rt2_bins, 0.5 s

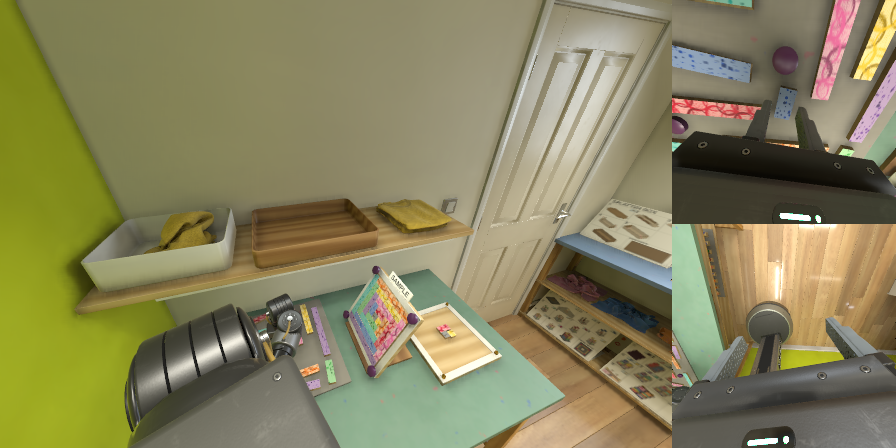R 457 -279 454, 0 0 -100, 0 -100 0, 110. L 252 613 54, 0 2 -100, 93 -37 -1, 35. Base. Head 55 28. Camera 103 75 851, 51 72 -47, 82 -57 0

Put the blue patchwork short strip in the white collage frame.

0 128 128 128 128 128 128 0 129 126 121 123 127 128 175 128 128 128 128 128
